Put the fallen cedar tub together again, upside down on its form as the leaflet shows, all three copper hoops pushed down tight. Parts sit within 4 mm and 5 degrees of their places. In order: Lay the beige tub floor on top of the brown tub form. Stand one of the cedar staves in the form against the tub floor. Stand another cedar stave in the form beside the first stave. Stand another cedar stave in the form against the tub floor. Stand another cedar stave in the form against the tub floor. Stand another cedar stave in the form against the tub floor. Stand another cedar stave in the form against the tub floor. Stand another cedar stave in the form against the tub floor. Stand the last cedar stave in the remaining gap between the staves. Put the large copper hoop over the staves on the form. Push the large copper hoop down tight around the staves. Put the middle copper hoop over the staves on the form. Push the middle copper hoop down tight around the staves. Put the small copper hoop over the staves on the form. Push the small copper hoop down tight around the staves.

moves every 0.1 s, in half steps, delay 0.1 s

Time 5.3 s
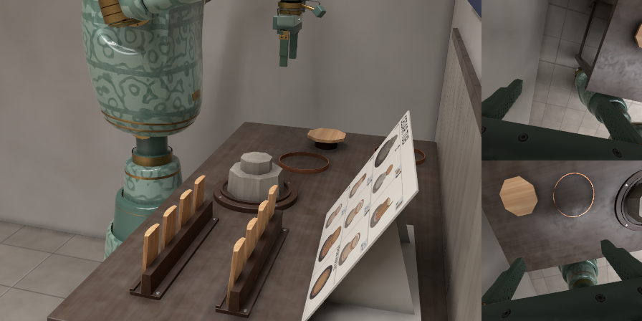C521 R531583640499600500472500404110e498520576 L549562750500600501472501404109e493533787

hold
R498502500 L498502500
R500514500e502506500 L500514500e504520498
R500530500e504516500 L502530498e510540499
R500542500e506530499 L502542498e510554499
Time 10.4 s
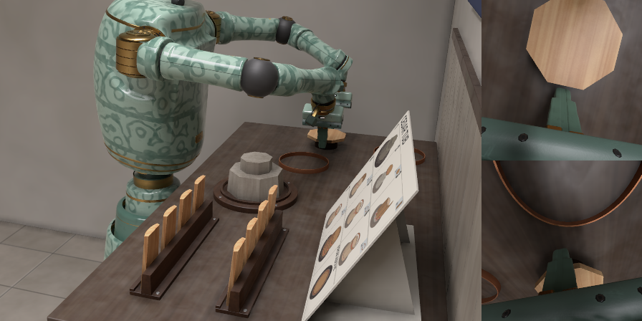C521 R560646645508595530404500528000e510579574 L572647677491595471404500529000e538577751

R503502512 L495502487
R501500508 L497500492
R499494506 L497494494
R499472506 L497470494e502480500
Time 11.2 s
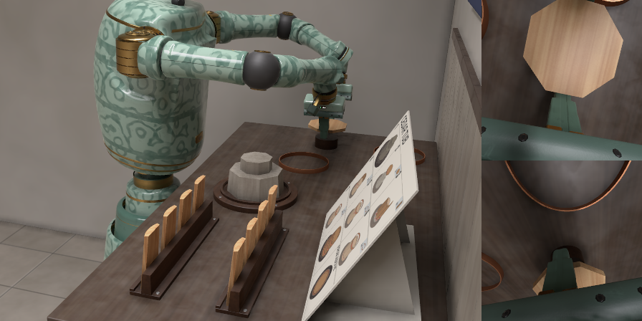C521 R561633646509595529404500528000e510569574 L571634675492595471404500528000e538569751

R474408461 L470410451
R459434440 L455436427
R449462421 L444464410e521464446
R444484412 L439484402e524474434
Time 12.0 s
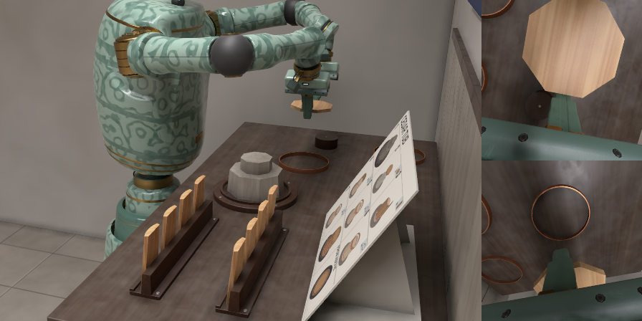C521 R541615614509595529404500529000e487560540 L552617643492596472404500528000e546557727

R442498410 L439496402
R440500408 L439498402
R440500408 L437498402
R440498408 L439498402e487486398
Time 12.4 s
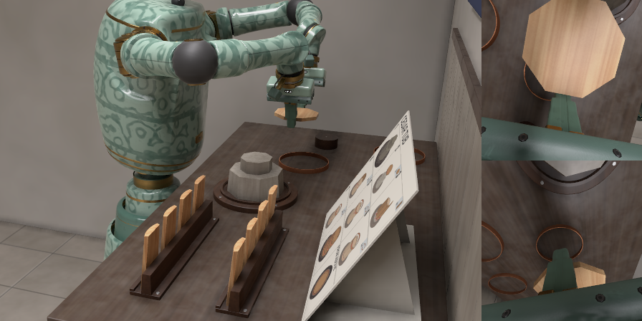C521 R529616593509595529404500528000e468562527 L539617622492596472404500528000e546555707

R439498406 L439498402
R438502408 L439500402
R440506410 L443504404
R448514417 L448512413
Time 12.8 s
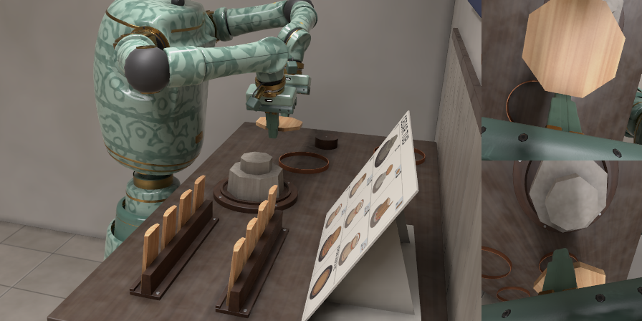C521 R516616572509595530404500528000e445565520 L526617601491595471404500528000e541554685

R451522425 L449522421
R458524436 L456524434
R465522448 L465520444
R479512472 L481512468
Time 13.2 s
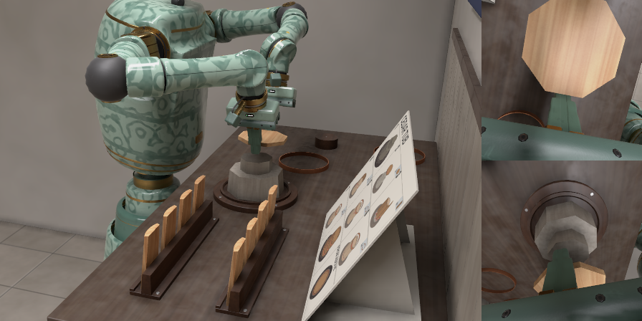C521 R507620556509595530404500528000e431568519 L516622585491595471404500528000e534558670

R491504493 L493504489
hold
L500498500
hold
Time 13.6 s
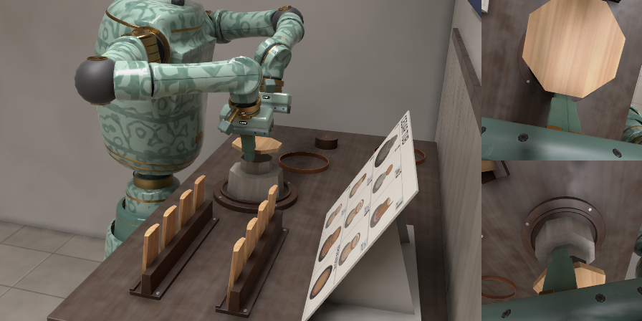C521 R505622554509595529404500528000e430569519 L515623583491595471404500528000e533559669

R500500502 L500500500
R500512502 L500512500
R498522502500502500500 L500522498500502500500
R496524502 L500524498
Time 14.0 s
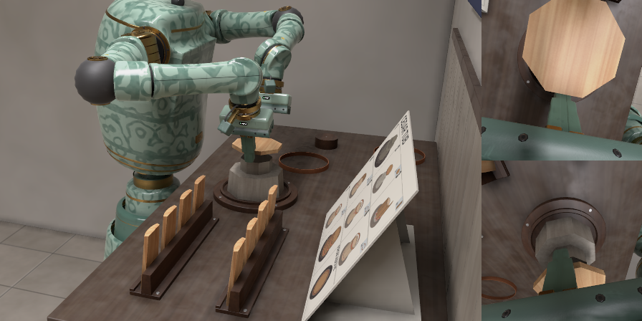C521 R505624554509595529404500529000e430569519 L515625582491595471404500529000e533561668

R498520504 L500520498
R498514504 L500514500
R500510504 L500510500498502500500
R500508504 L500506500
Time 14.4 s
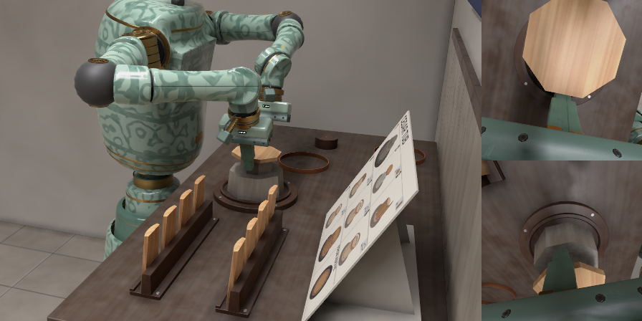C521 R504628554509595529404500529000e429570519 L515629582491595471404500529000e533563668

R500504502 L500502500
R498500498 L502500504
R497498494 L503500510
R493498487 L506500517
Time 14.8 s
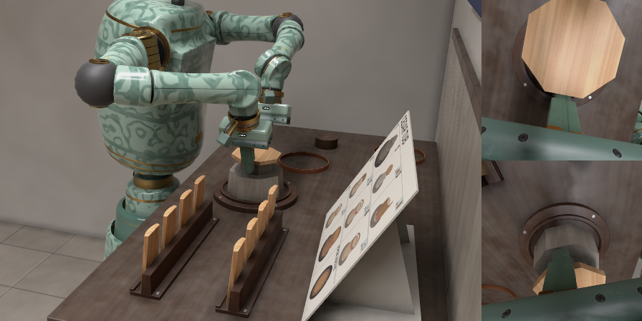C521 R504629553509595529404500529000e429570519 L515630582491595471405500530000e534564669

R493494485500500500534 L508496523502500500530
R497466494498498502500 L506480541504498498500e513466529
R501432508493494505500 L508464561504496498500
R507408533487486509500 L509460591506492499500
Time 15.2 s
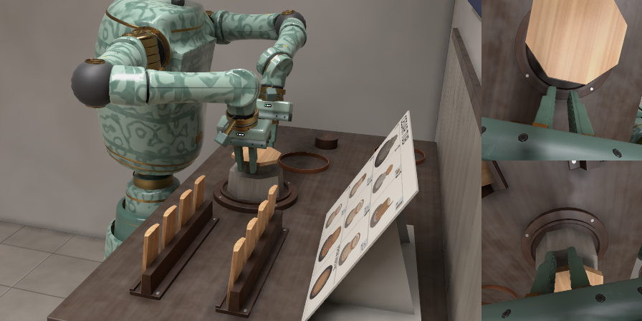C521 R504624551508596528404499528034e429569519 L516627589492596472404500529030e537558675

R515406552483482510500e570458501 L513462616510490499500
R517452558485484509500e572462505 L512464626512490497500
R515504554489488507500e562478506 L510464626512492497500
R509518531494492503500 L511464622512492499500
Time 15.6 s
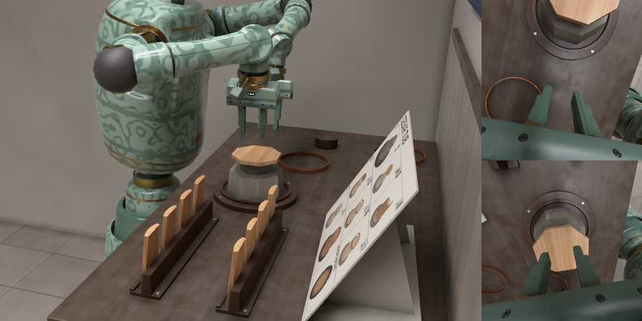C521 R507610562498598518402495517034e444562520 L519619614496597477403501522029e542545696

R503506510 L511466614512490499500
R498498502 L507472591510492499500
L502482560508496501500
L501492530
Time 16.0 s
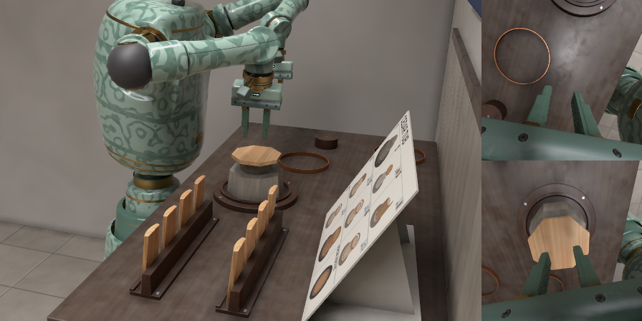C521 R507611564497599516401495515034e445561520 L521612635498598483401501516029e541539713

L501498510
hold
hold
hold
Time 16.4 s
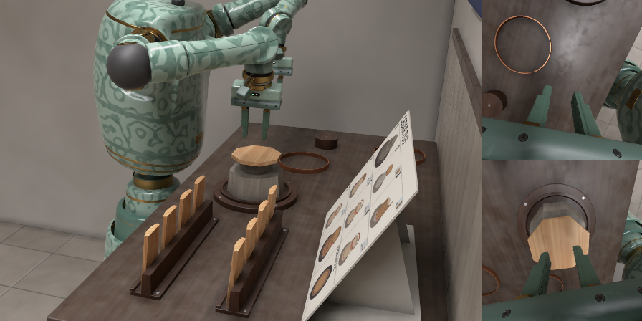C521 R507611564497599516401495515034e445561520 L522612638497599485401500516029e541539714

hold
B500497497
B501488489
B502476478
B503464467
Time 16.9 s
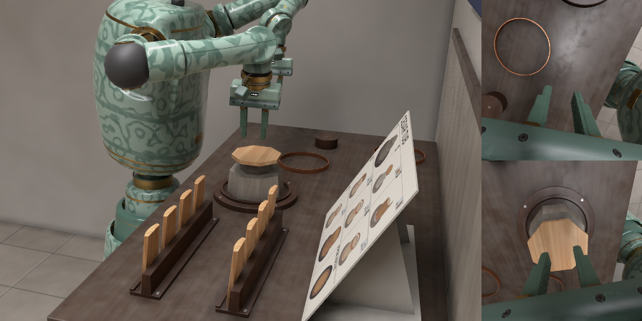C521 R505611560498599516402495517034e439561515 L521612633497599484402500519029e542539705

B503456459
B503452455
B502451454
B502453456
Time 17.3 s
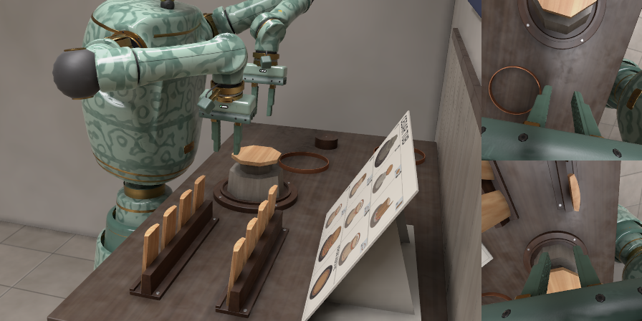C521 R486612531500599516405495529034e415561495 L511612602495599485405500531029e541539670

B503460462
B502470472
B501481483
hold
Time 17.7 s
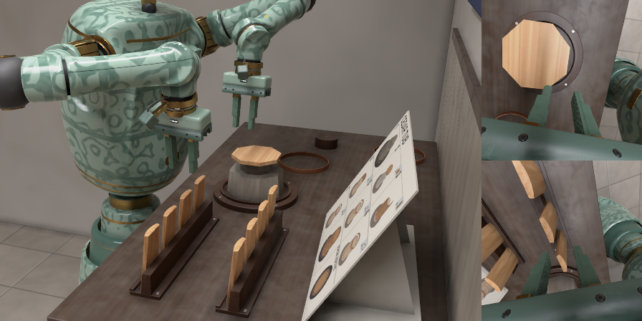C521 R468612510502599517408495539034e396561484 L500612578494599486409500541029e538539646

hold
hold
hold
hold
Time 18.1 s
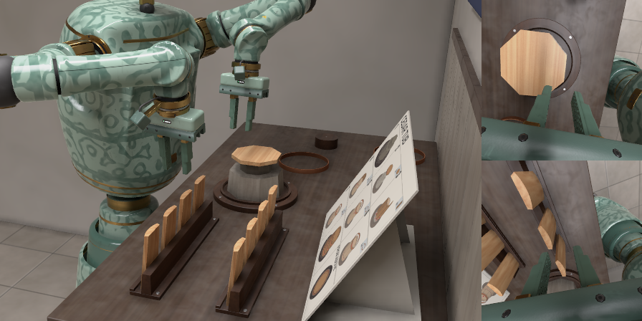C521 R468611511502599516408495539034e396561484 L500612578493599486409500541029e538539646

hold
hold
R521504532493492505500 L512500527502498498500
R541512560485484513500 L523502556504496498500
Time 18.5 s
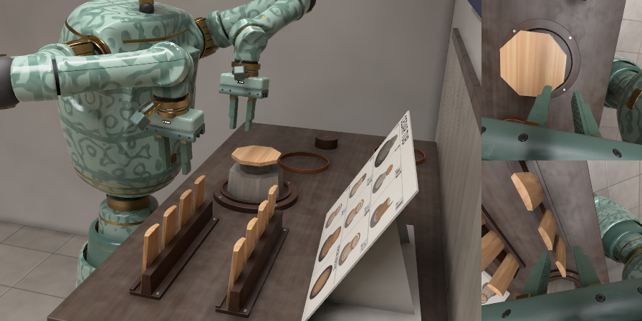C521 R468612511501599516408495539034e400561483 L500612578494599486409500541029e539539648

R548522569483484514500 L540504590506494499500
R541530560485486513500 L550506613508492497500
R521520534491490505500 L549504619511492495500
L547504619512492497500
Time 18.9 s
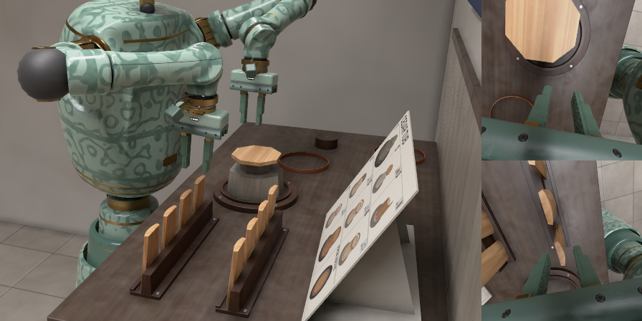C521 R477617524490599503405489529034e421558485 L510613599497599490407500536029e541540671

R498498500500500500500 L547504617512490497500
L546504611510492497500
L536504588508494497500
L523502556506496499500
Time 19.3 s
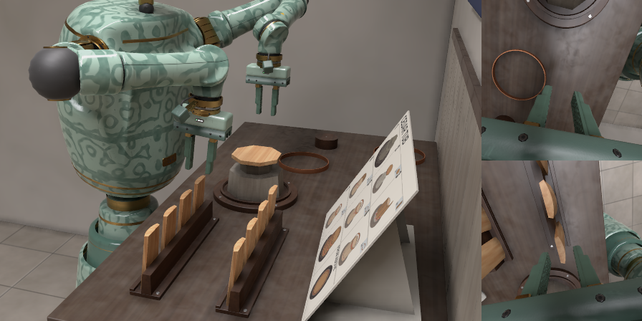C521 R477617524490599503405489528034e421558485 L520614624499600497405500530029e536546696

L511500529
L503500510504500498500
hold
hold
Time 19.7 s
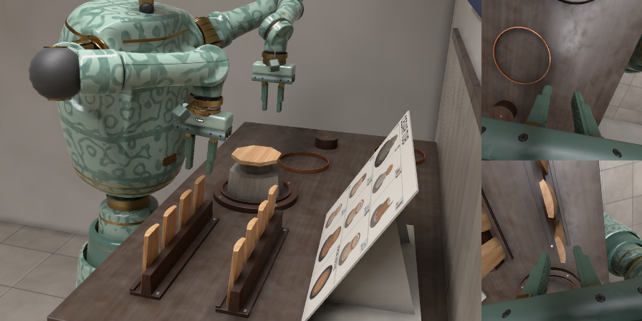C521 R477617524490599503405489528034e421558485 L522614629500600500404500529029e535547699

R500512502
R499526506
R499530506
R500524504
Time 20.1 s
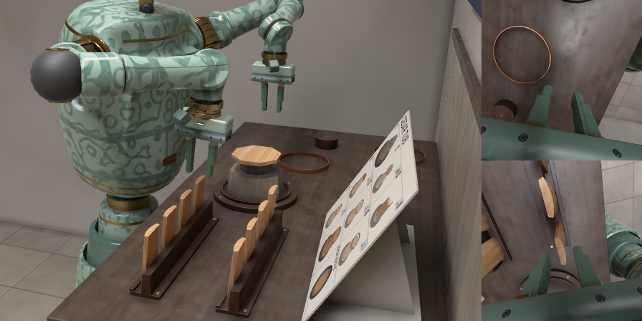C521 R477621525489599503405489528034e422560485 L522615629500600500404500529029e535547699

R500514502
R498508502500498498475
hold
R500500500500500500500
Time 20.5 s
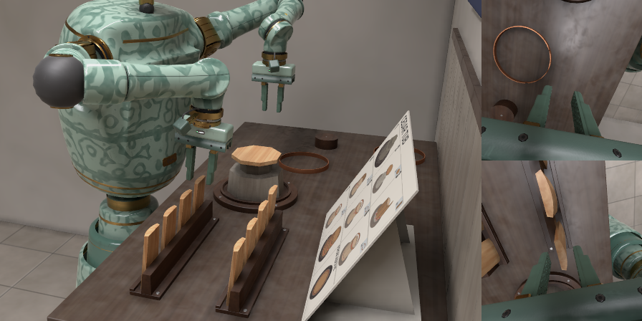C521 R477624525490599503404490527011e422561485 L522614629500600500404500529029e535547699

R500498500
R500494500
R500468500500498500497
R500442502500492500506
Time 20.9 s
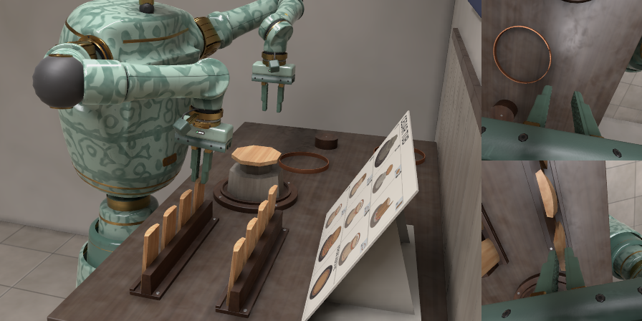C521 R477623525490599503404489527011e422560485 L522615629500600500404500529029e535547699

R504428504500468500500
R509426507500444500500
R517442512500430500500
R524462518500426502500
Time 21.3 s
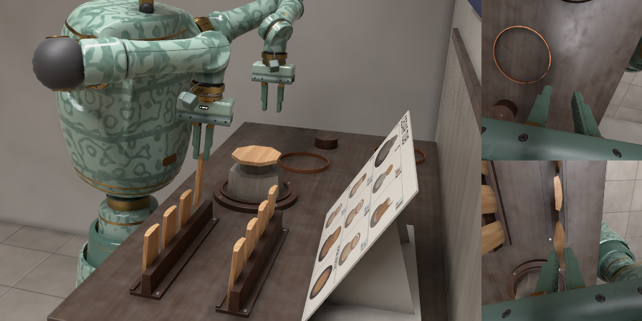C521 R479609526490600501401490504011e423552487 L522614629500600500404500529029e535547699

R536476523498424502500
R544484528498422500500
R545492532500424498500
R547500535500424498500
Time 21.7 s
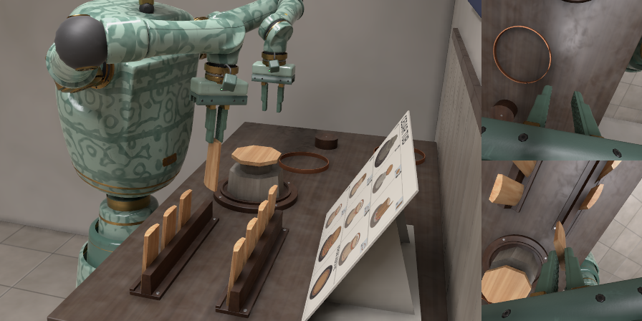C521 R486603531490599494415489449011e432545492 L522615629500600500404500529029e535547699

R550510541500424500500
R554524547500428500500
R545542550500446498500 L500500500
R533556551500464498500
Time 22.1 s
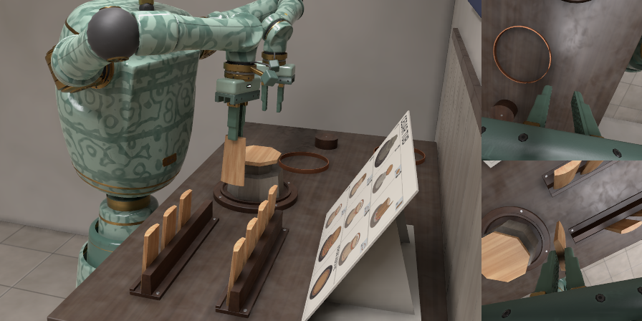C521 R499607541495599490460489409011e448544500 L522615629500600500404500529029e535547699

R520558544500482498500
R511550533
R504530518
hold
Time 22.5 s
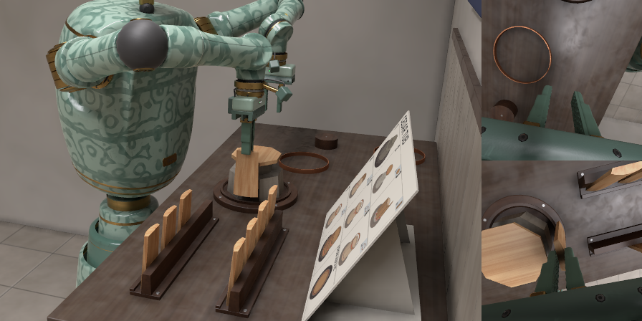C521 R503618550497599490472489405007e456550504 L522615629500600500404500529029e535547699

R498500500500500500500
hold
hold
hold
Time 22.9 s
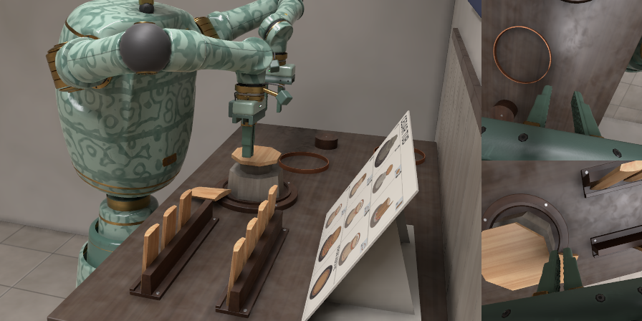C521 R503619550497599490472490405007e456550504 L522615629500600500404500529029e535547699

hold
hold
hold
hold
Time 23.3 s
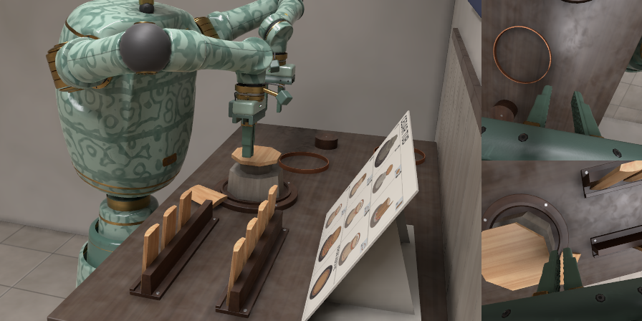C521 R503619550497599490472490405007e456550504 L522615629500600500404500529029e535547699

R489480527506508497540
R479464552513516491540
R474466562517518490540
R474476560517518490537
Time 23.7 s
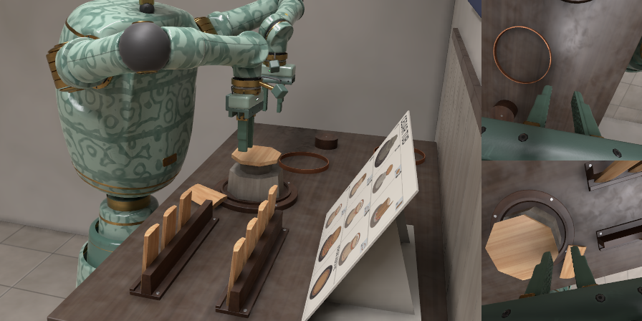C521 R500614557501600496464497407052e455550503 L522615629500600500404500529029e535547699

R484488537511512493500
hold
hold
hold
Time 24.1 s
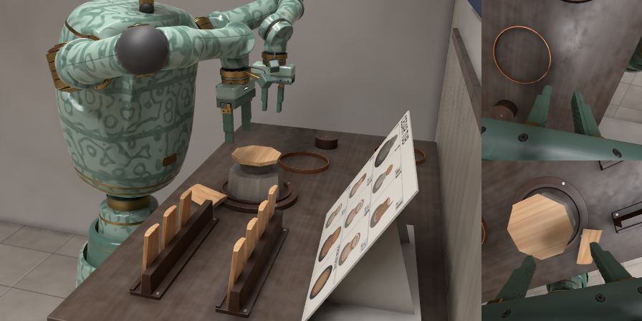C521 R498612564505600502458504410080e454551502 L522615629500600500404500529029e535547699

B500500495
B501498482
B501496464
B501495450
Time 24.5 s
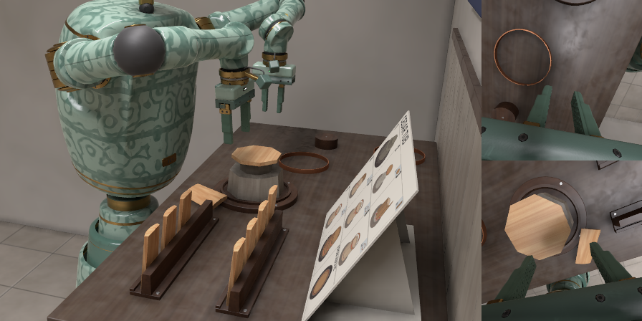C521 R495612561505600502454504411080e447551500 L523615625500600500405500532029e539547692

B502495441
B502495441
B501495448
B501496462
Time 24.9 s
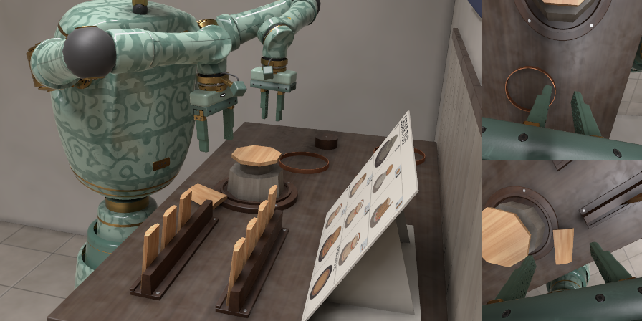C521 R482612545505600501439504420080e425551494 L520615604500600500412500548029e548547668

B501498480
hold
hold
hold
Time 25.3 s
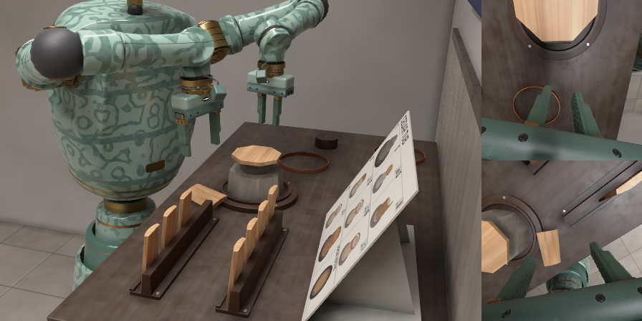C521 R478612541505600501435504424080e420551494 L519615598500600500415500553029e550547662

hold
hold
hold
R500504504
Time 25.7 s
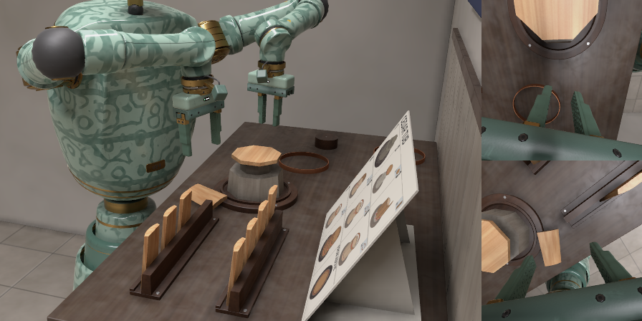C521 R478612541505600501435504424080e420551494 L519615598500600500415500553029e549547663

R501526514502504496500
R502552526507508493500
R502578538509512489500
R504594547511514485500
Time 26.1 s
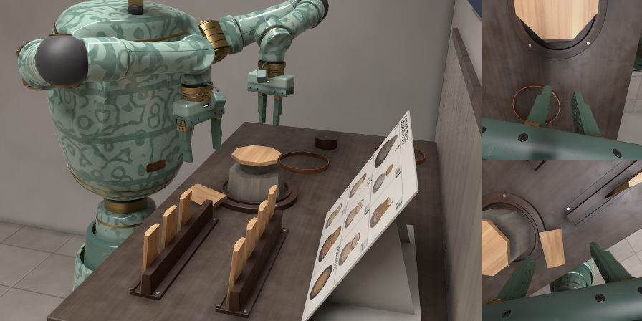C521 R478620545509600504432509427080e422559493 L519615598500600500415500553029e549547663

R502580540509512487500
R499556530507508491500
R500528516505504494500
hold
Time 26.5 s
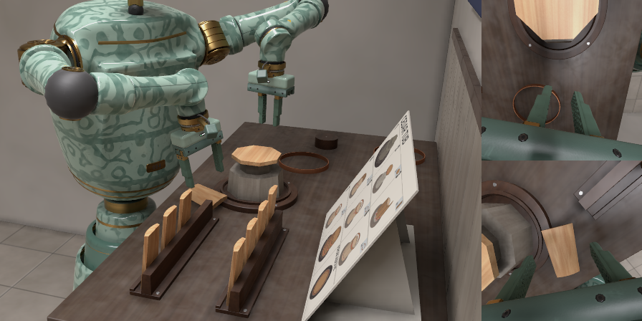C521 R479636553518598509428519433080e424570493 L519615598500600500415500553029e549547663

hold
hold
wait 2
R491512511500500502500
R484526523498498504500
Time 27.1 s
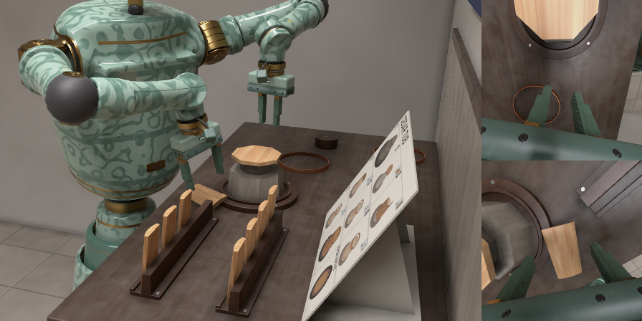C521 R479636553518598509428520434080e424571493 L519615598500600500415500553029e549547663

R483532527497498506500
R488532525
R492528517500500502500
R495526510
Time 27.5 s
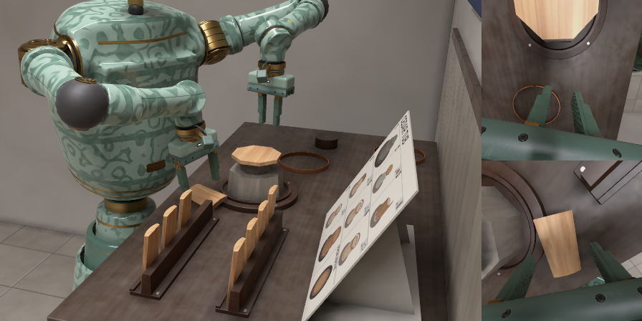C521 R476643559515599508428516433080e428575495 L519615598500600500415500553029e549547663

R501524506
R502522504
R502514502
R500506500500500500460 L498498498500498500504
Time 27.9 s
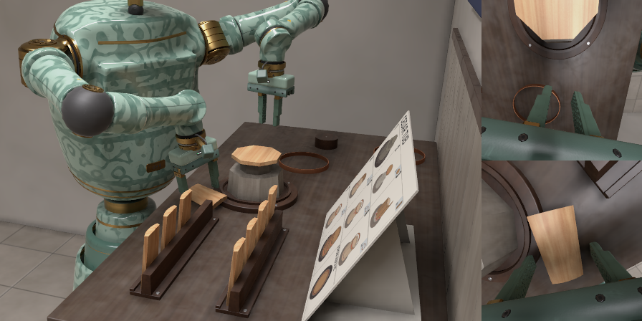C521 R476648560514599508428516433080e430578496 L519615598500600500415500553029e549547663

R500500500500500500460 L497492490502488504500
R500494500500500500460 L494484477505474511500
R496468496500500500490 L488472457508456517500
R495440491502502502490 L484462440508438525500
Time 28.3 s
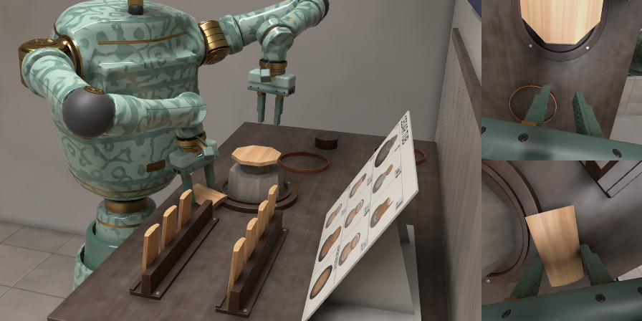C521 R476647560514599508428516433053e429576496 L518612595494600502409494540033e549543657

R502418478507516513490e485458491 L482456430505430529500
R517406467512530523500e489458493 L483454426501426530500
R534410455521542532500 L483454420497424532500
R547422450529550537500 L486454418491424531500
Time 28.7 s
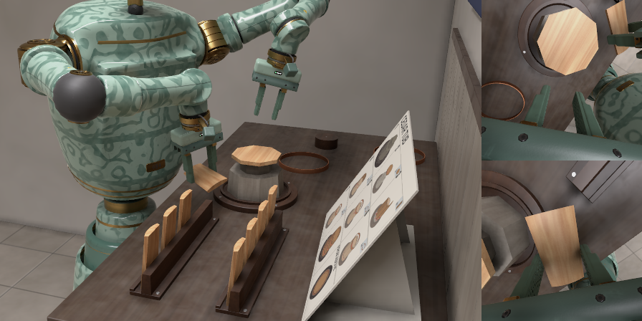C521 R478629554504599513417511446053e426568494 L514603579472596496405472488034e548539649

R555428447535554535500 L486454418487426531500
R557428449539554532500 L488452416483426529500e504506504
R559430451542550524500 L490452417478424524500
R561430451542548520500 L494452417476424522500
